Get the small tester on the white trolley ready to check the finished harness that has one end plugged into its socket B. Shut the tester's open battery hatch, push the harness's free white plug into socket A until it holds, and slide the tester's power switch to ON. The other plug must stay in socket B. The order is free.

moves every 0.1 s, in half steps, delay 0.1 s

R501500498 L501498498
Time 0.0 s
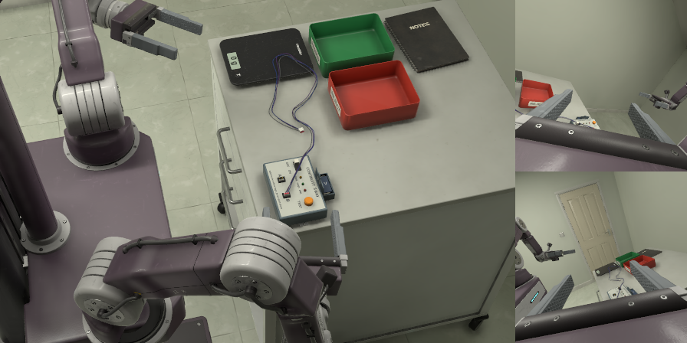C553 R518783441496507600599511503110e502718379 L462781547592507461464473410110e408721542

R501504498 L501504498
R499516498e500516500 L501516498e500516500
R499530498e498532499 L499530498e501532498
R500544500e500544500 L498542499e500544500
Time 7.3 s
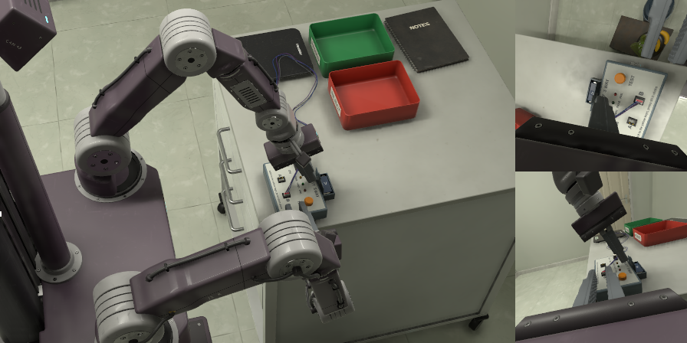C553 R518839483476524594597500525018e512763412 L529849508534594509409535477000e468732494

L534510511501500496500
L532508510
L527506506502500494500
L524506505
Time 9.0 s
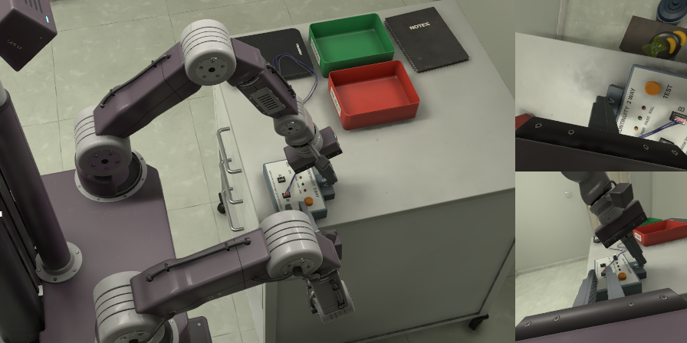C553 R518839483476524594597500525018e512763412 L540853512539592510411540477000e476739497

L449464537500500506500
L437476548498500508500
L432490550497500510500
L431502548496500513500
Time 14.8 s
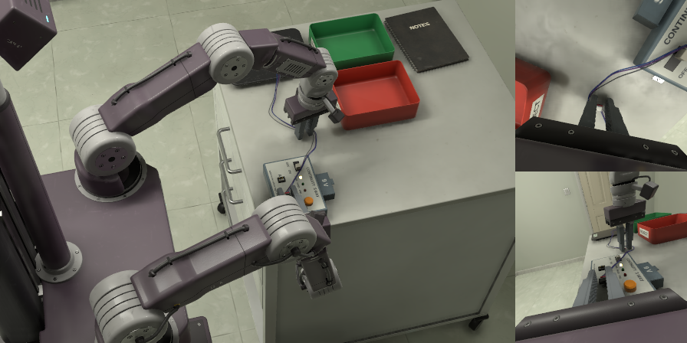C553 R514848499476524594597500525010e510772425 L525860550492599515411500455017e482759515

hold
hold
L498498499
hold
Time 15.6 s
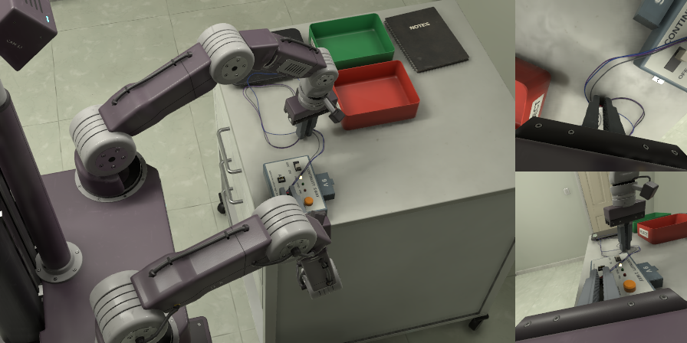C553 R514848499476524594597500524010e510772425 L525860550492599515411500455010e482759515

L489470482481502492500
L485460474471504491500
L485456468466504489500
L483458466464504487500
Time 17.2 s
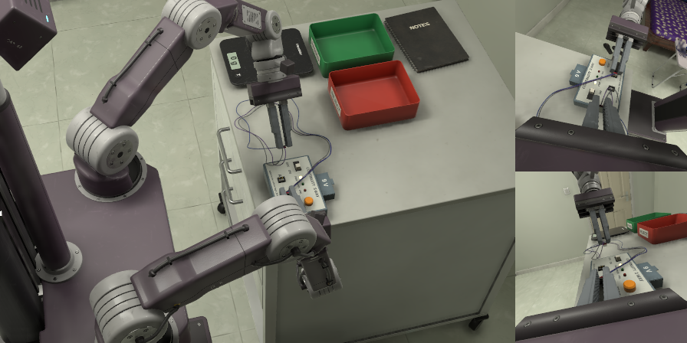C553 R514848499476524594597500524010e510772425 L512841524519572433405497469010e466753532

L479500458464504487500
L479500458464504487500
L479500460468504488500
L480500464470504489500
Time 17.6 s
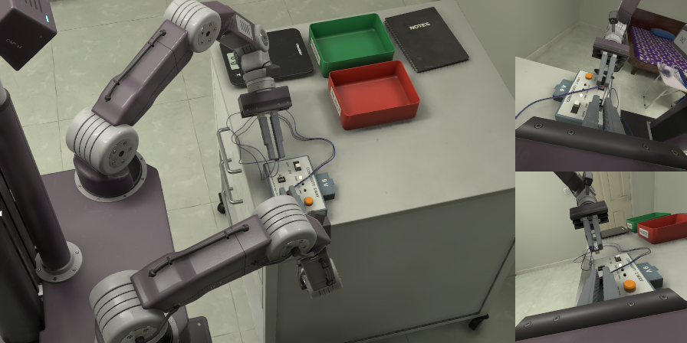C553 R514848499476524594597500524010e510772425 L508842516523550417404498472010e465761537

L485500473478504491500
L489500480485502493500
L493500489492502498500
hold
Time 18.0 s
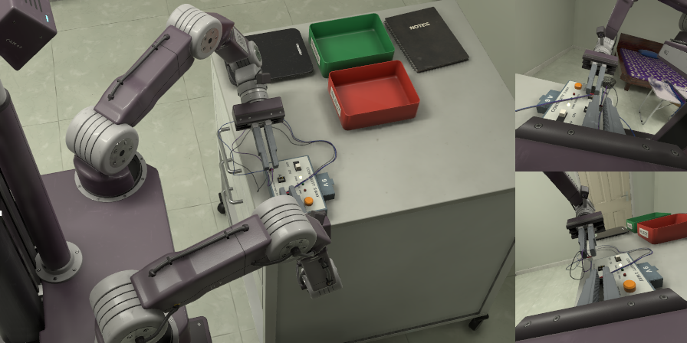C553 R514848499476524594597500524010e510772425 L506842510524534409403500475010e465769540

hold
hold
hold
hold
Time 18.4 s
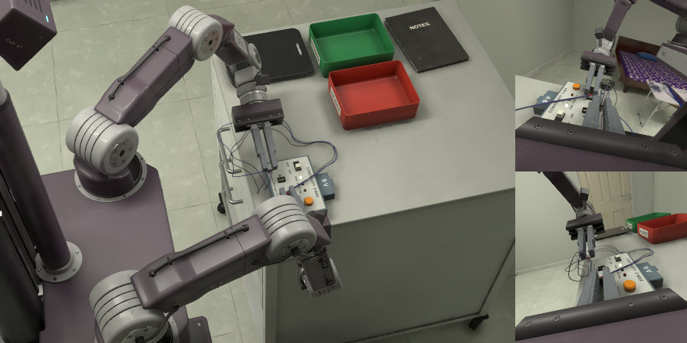C553 R514848499476524594597500524010e510772425 L505842510523533408403500476010e465770541

hold
hold
hold
hold
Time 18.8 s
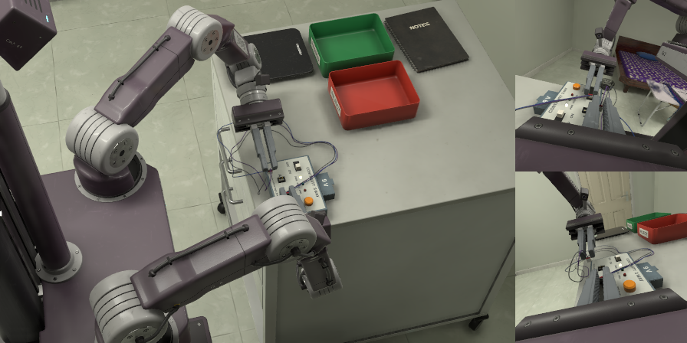C553 R514848499476524594597500524010e510772425 L505842510523533408403500475010e465770541

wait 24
L509502497499498504500
L520508496497498510500
R498498499500500500500 L527512494495498515500
L529514494497498516500
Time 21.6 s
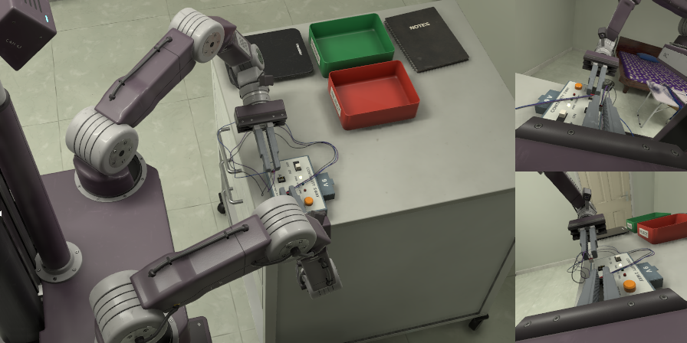C553 R514848499476524594597500524010e510772425 L507843510523533408403496475010e467772540

L520514496499498510500
L509510497
L501506498500498500500
L499504498
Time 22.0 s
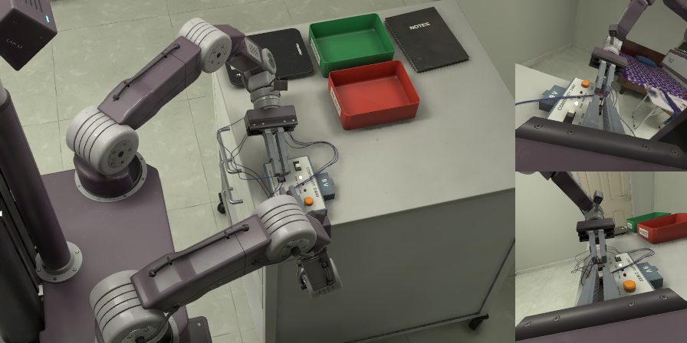C553 R514848499476524594597500524010e510772425 L512846509521533408404488474010e470777539

L501502498
L501502496
L504502495
L504502495
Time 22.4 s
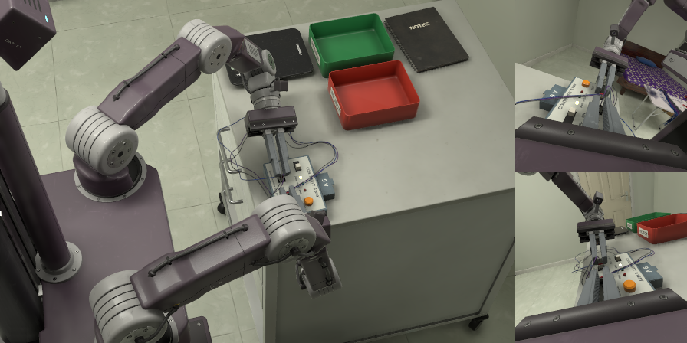C553 R514848499476524594597500524010e510772425 L512846509521532408404488474010e470778539

L503502497499500498500
L503500497495500494500
L503500497495498490500
L501502496493498488500
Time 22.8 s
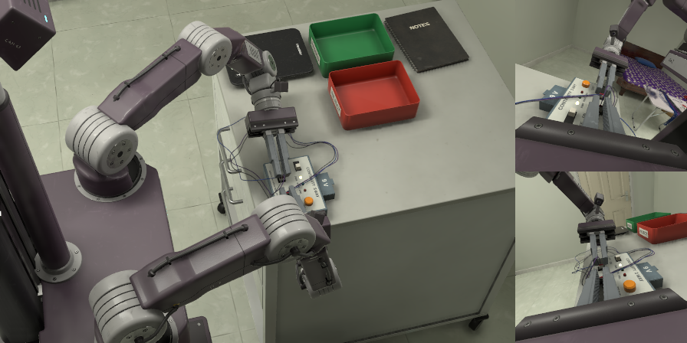C553 R514848499476524594597500524010e510772425 L512847509521530407404489475010e470779539

L501502498493500488500
L501500498493500489500
L501500496493500489500
L501500498493500489500
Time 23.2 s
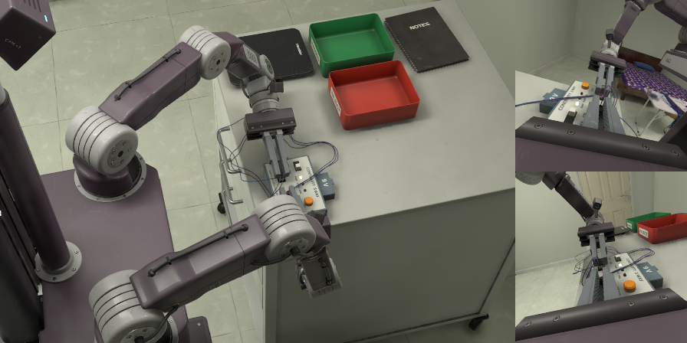C553 R514848499476524594597500524010e510772425 L512847509523524406403495475010e469783540

L501502498495500490500
R498500499 L501502498496498493500
R498502499 L501504498
R498504499 L501504498499500498500
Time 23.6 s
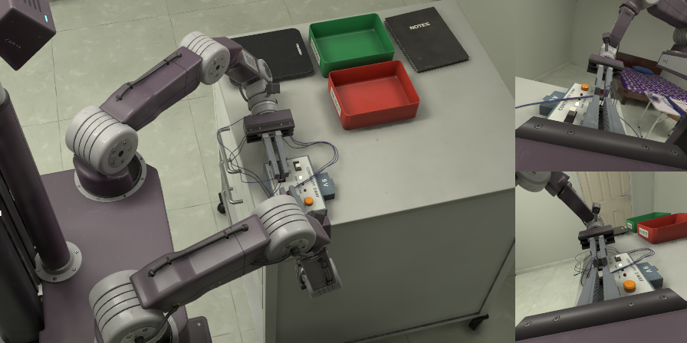C553 R514848499476524594597500524010e510772425 L512847509524518405403499476010e469788541

L501506498499500498500
R498504499 L499506498496500499500
L498506499496500499500
L498506499496500499500
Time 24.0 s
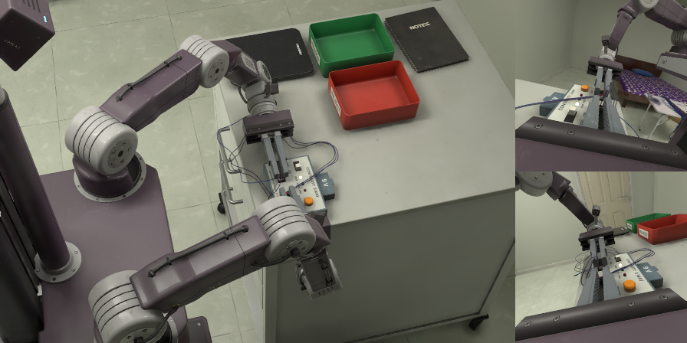C553 R514848499476523594597500524010e510773425 L511847509524515404403500476010e468791541

hold
hold
L499508498502500501500
hold
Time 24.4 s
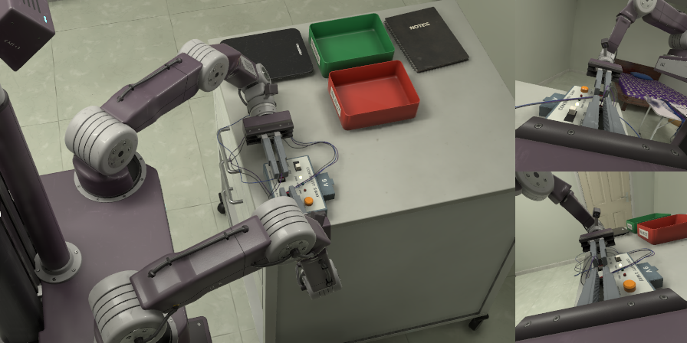C553 R514848499476523594597500524010e510773425 L511847509524512404403500476010e468793541

hold
L499506498
R498504499498500499513 L501506498504500501513
hold
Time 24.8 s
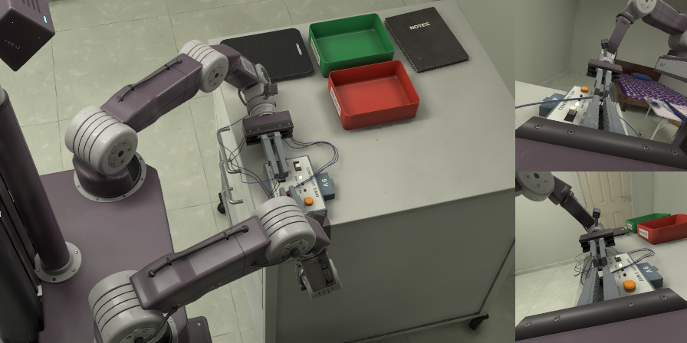C553 R514848499476523594597500524010e510773425 L511847509525511404403500475010e468793541

hold
hold
R499498498
R500494494 L495502503
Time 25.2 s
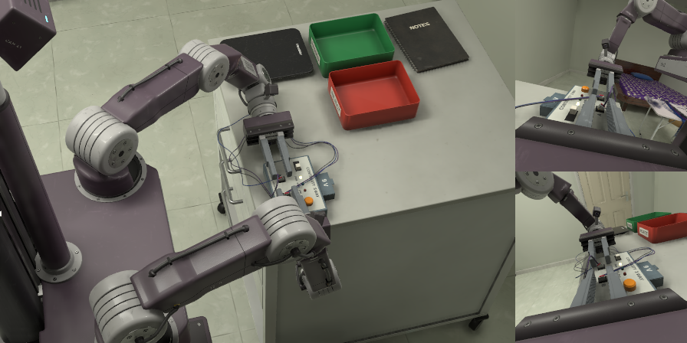C553 R514849500476524594597500524023e510773425 L512848509525511404403500475023e468793541

R501492490 L493500508
R503488484 L493496515
R505484476 L493492523504500501500
R508478467 L491486531506498502500
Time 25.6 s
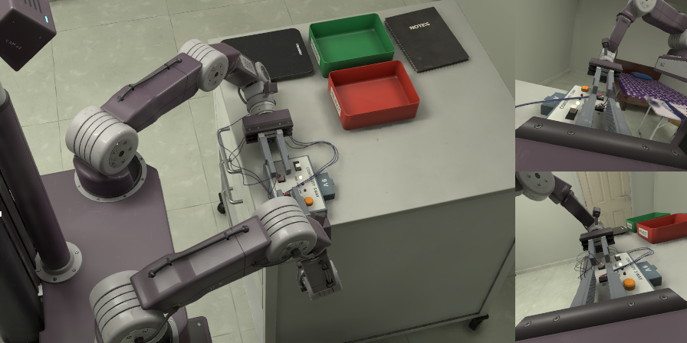C553 R514847498476524594597500524023e510771424 L511847511525512404403500475023e467793542

R509476457 L489476534510494503500
R511472449 L489464534515492505500
R510472449 L492452533519490506500
R509478459 L493446529521488506500
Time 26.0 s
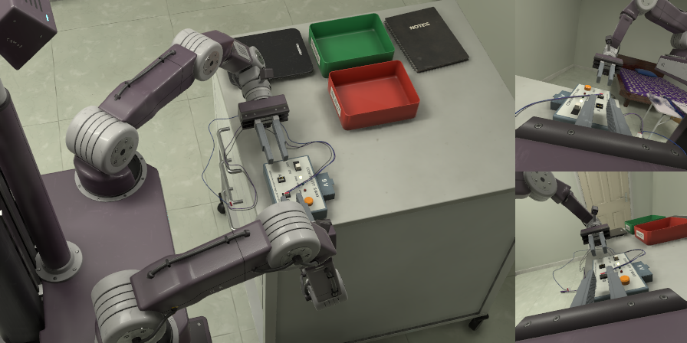C553 R517843489477524594597500524023e511766417 L509843519528519406404500472023e464786544

R504486472 L494446525521488506500
R502492486 L496458520517490505500
L496472511513494504500
L499484504
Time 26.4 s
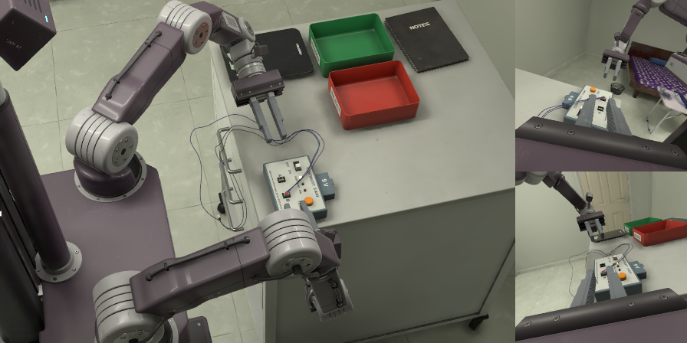C553 R518839483477524594597500524023e512763412 L509832524535533412407500463023e460767544

hold
L499498498
hold
hold
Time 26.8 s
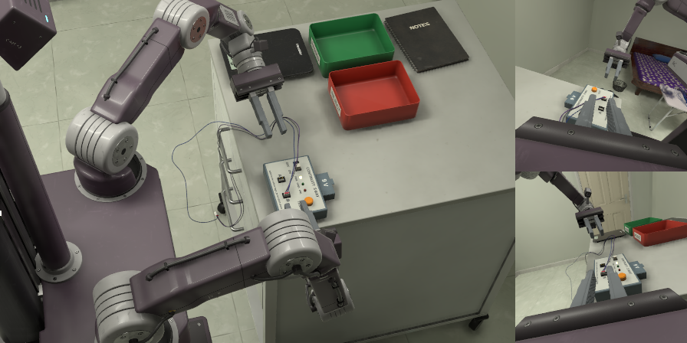C553 R518839483476524594597500524023e512763412 L509831525535536414407500462023e459764543

hold
hold
hold
hold
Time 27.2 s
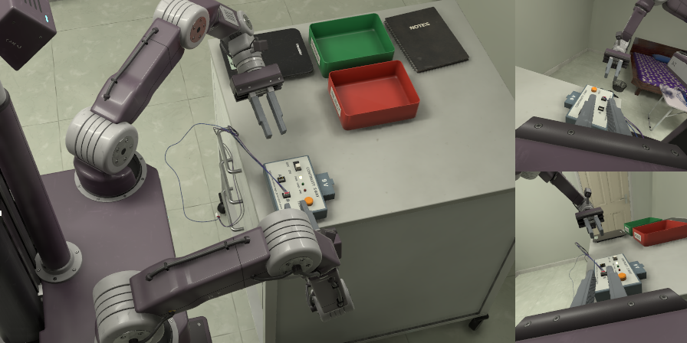C553 R518839483476524594597500524023e512763413 L508831525535536414407500462023e459764543

hold
hold
hold
hold
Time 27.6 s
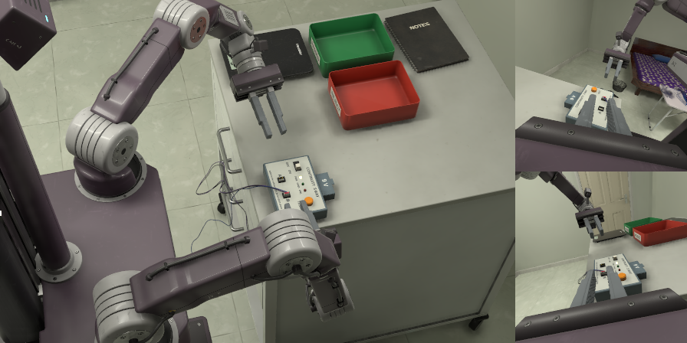C553 R518839483476524594597500524023e512763413 L508831525535536414407500462023e459764543

hold
hold
hold
hold
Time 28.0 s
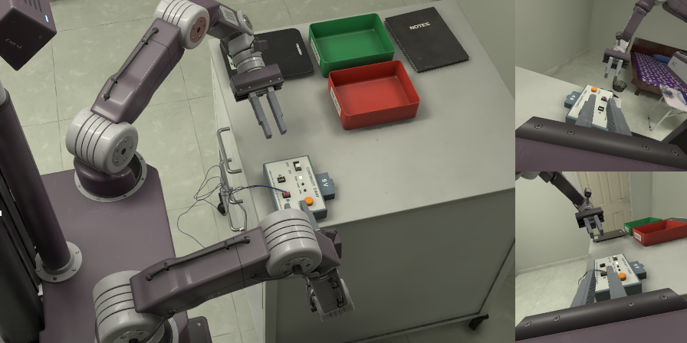C553 R518839483476524594597500524023e512763413 L508831525535536414407500462023e459764543

hold
hold
hold
hold
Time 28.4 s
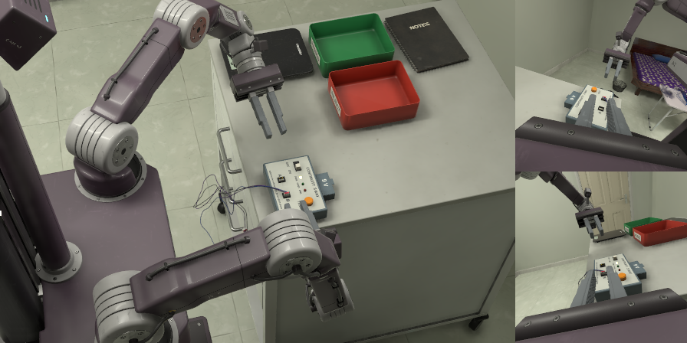C553 R518839483476524594597500524023e512763413 L508831525535536414407500462023e459764543

hold
hold
hold
hold
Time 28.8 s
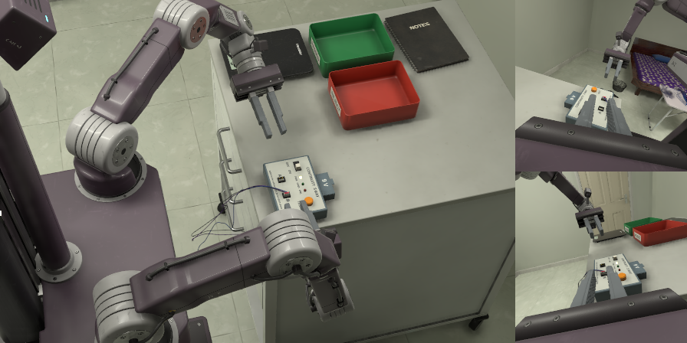C553 R518839483476524594597500524023e512763413 L508831525535536414407500462023e459764543

hold
hold
hold
hold
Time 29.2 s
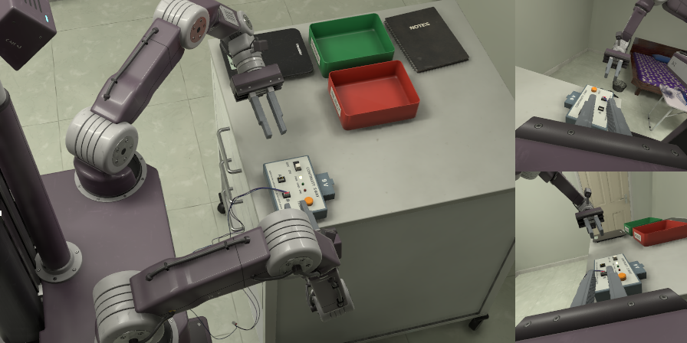C553 R518839483476524594597500524023e512763413 L508831525535536414407500462023e459764543

hold
hold
hold
hold
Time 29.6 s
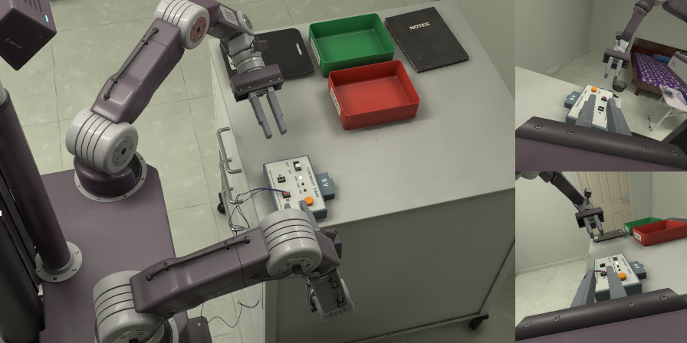C553 R518839483476524594597500524023e512763413 L508831525535536414407500462023e459764543

hold
hold
hold
hold
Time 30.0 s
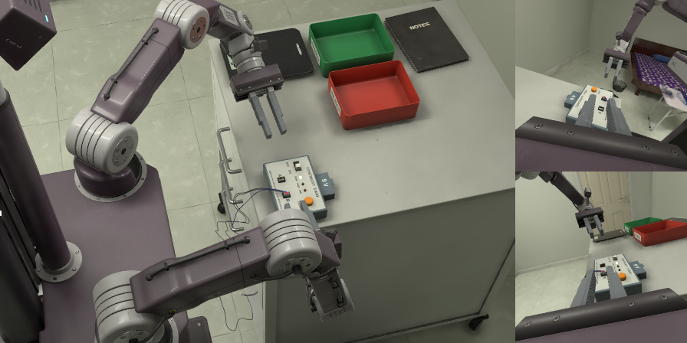C553 R518839483476524594597500524023e512763413 L508831525535536414407500462023e459764543

hold
hold
hold
hold
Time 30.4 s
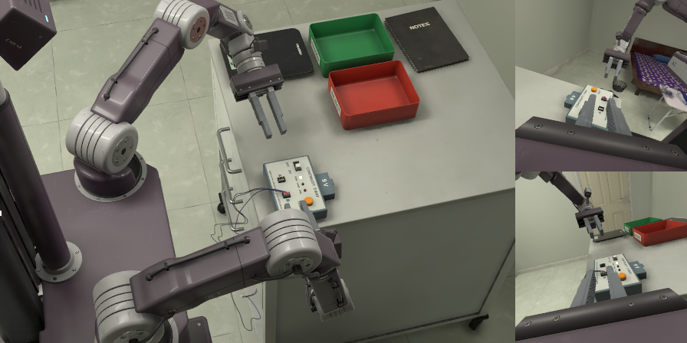C553 R518839483476524594597500524023e512763413 L508831525535536414407500462023e459764543

hold
hold
hold
hold
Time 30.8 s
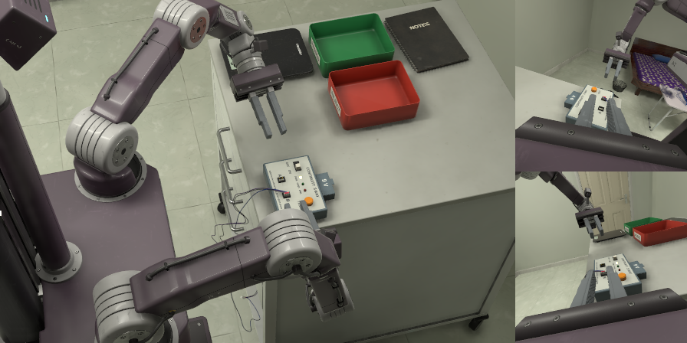C553 R518839483476524594597500524023e512763413 L508831525535536414407500462023e459764543

hold
hold
hold
hold
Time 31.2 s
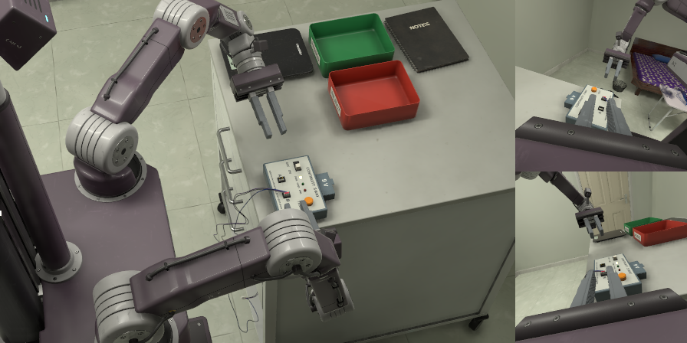C553 R518839483476524594597500524023e512763413 L508831525535536414407500462023e459764543

hold
L488500498504498501537
L475502499507498504500
L456506499514496509500
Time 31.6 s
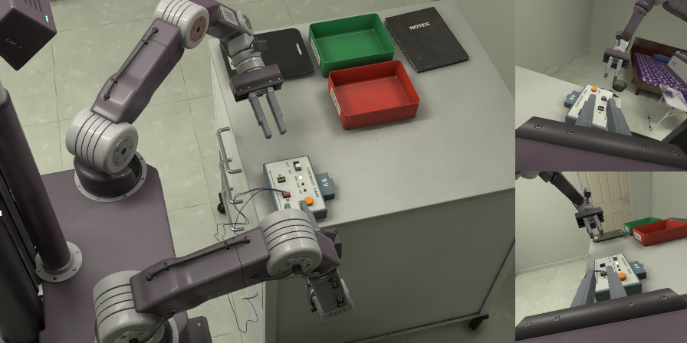C553 R518839483476524594597500524023e512763413 L507831525536538415408500461038e458762543

L439508500520494510500
L425510500526492512500
L414514501529492515500
L410516501530492518500
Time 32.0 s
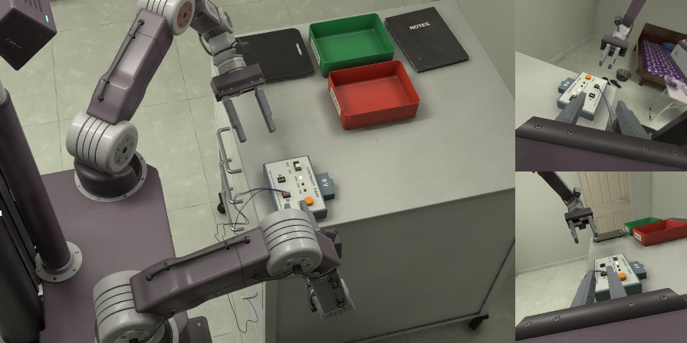C553 R518839483476524594597500524023e512763412 L496833526537550422410499457060e452752541

L411520502528492517500
L420532503526492516500
L432546502525494514500
L448562501523496513500
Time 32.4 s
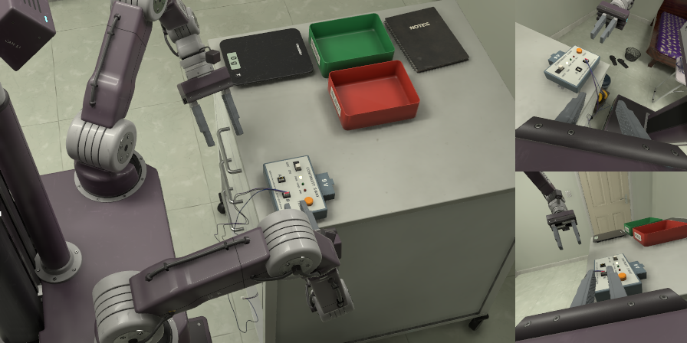C553 R518839483476524594597500524023e512764412 L478838526536568436413499450060e441739535

L459576498521496513500
L466584496519494512500
L470586497517494512500
L472578496516496509500
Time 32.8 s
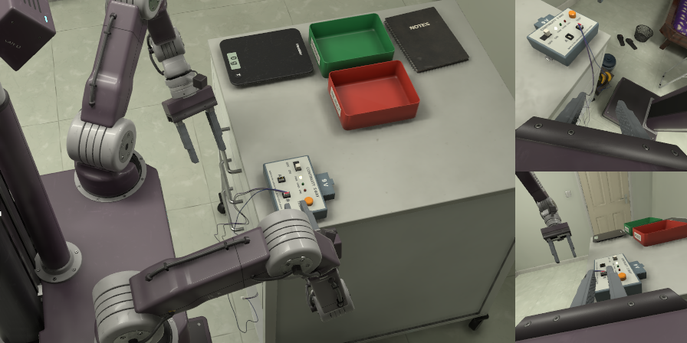C553 R518839483476524594597500524023e512764413 L469854526532580449416499446060e440741537

L476566497514496509500
L482546497511498505500
L488528498509498505500
L494514498
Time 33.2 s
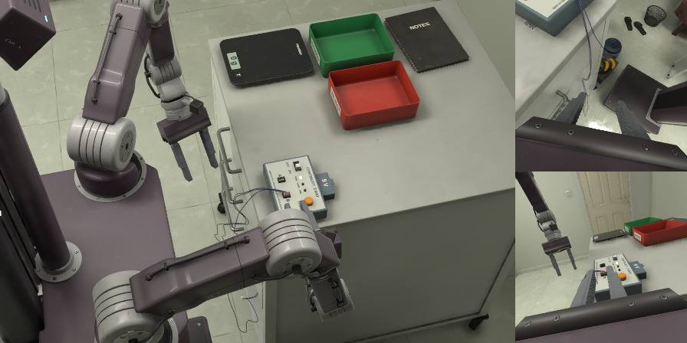C553 R518839483476524594597500524023e512764413 L464869526529585457417500444060e441748542

hold
hold
hold
hold
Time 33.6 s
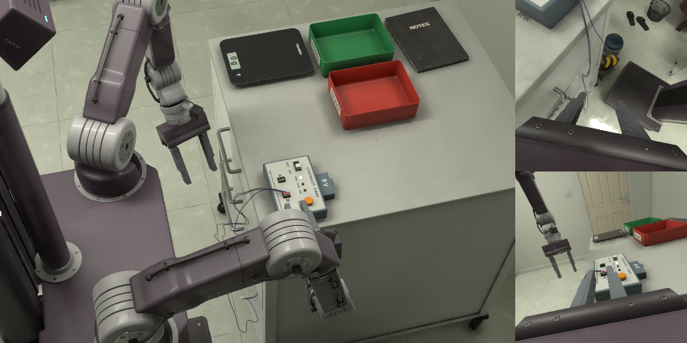C553 R518839483476524594597500524023e512764413 L464871526528587459417500444060e441749543

L498502499
Re496500499 L498506499e498510499
Re494502498 L499512498e499514498
R499496498e492502498 L499516498e499518498
Re492502498 L499520498e500522500
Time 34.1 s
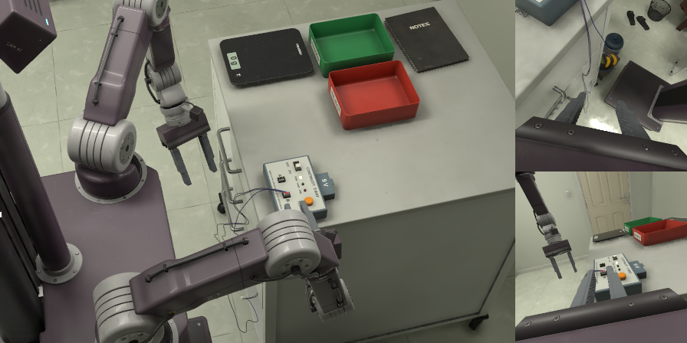C553 R518840483476524594597500524023e511764412 L464873526528587459417500443060e441751543

Re490504497 L499524498e500526500
Re489506496 L499528498e500530500
Re487506496 L498532499e500534500
Re485508495 L498534499e500536500
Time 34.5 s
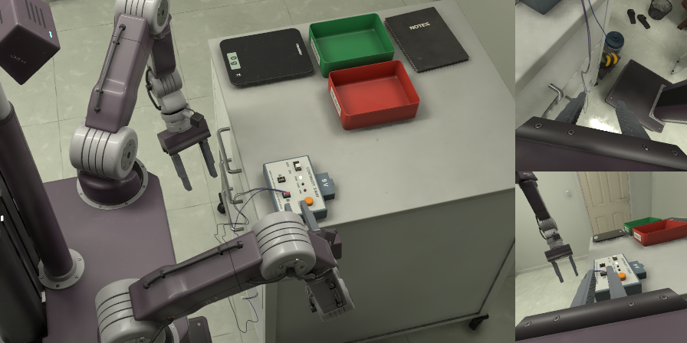C553 R518839483477524594597500524023e509764412 L464878526528587459417500444060e441756543

Re485508495 L501536498e500540500
Re483510495 L501540498e500542500
Re481510494 L499542498e500544500
Re481512494 L499542498e499544502
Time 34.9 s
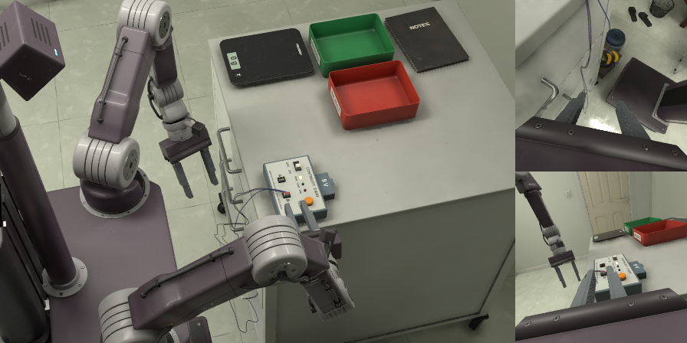C553 R518839483477525594597500524023e505767410 L464888526528587459417500444060e441767543

Re481512494 L498542499e499544502
Re481514494 L498544499e499546502
Re479516494 L499544498e499546502
Re479516494 L499542498e500544500
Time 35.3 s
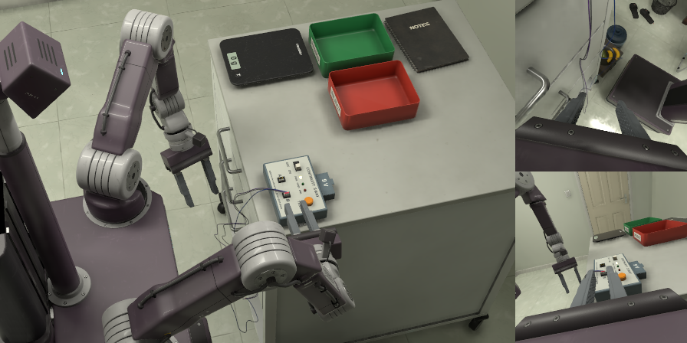C553 R518839483477525594597500524023e501769410 L464896526528587459417500444060e441774543

Re479516494 L499540498e500542500
Re479518494 L501538498e500542500
Re479520494 L501538498e500540500
Re479520494 L498534499e499538498
